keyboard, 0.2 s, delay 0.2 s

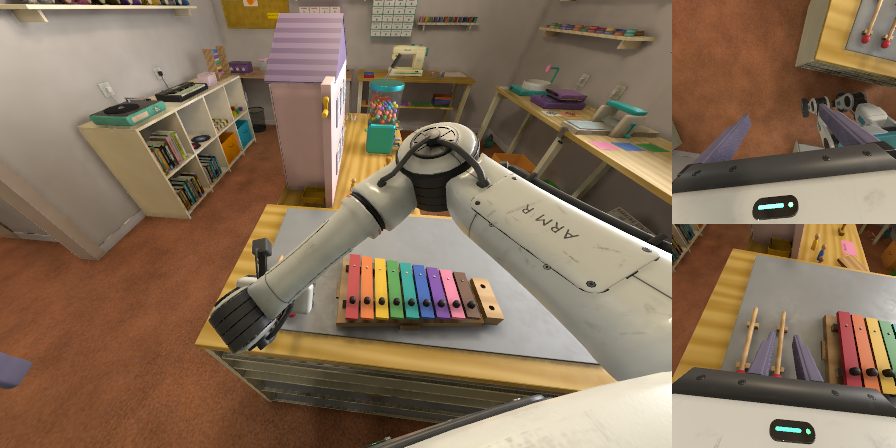R -93 465 296, 8 73 68, 99 0 -12, 32. L -415 280 45, 0 100 0, 97 0 24, 128. Base. Head -14 44. Camera 539, 0 69 72, 100 0 0

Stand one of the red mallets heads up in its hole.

R> f1
